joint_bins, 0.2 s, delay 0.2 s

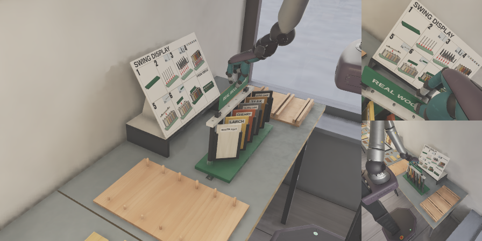R joints -40 42 -20 130 9 -28 20, 457 128 266, 7 2 -100, 100 2 7, 0, tips 14 39 124, 23 53 126, 6 53 125, -10 43 56, -22 42 51. Torso joints 956. Base. Camera 31 1121 773, 47 -71 -53, -83 -56 1

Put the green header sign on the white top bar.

128 128 128 128 128 128 129 0 128 128 128 128 128 128 128 128 128 128 128 128 128 128 128 128 128 128 128
